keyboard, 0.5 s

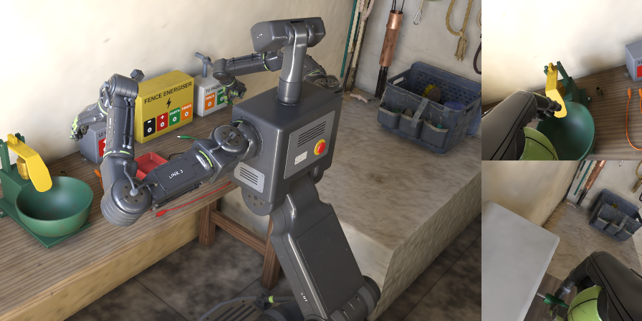R 39 1124 2155, -13 98 17, 69 -3 72, 0, tips 15 36 124, 16 57 125, 7 45 63, -10 43 56, -22 42 51. L -310 859 1382, 8 98 16, 92 -1 -38, 96, tips 15 12 123, 21 -106 124, 4 -106 125, -13 -107 122, -28 -104 102. Base. Camera 1181, 4 55 84, 100 -8 0

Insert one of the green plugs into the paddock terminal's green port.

R> a8 w7
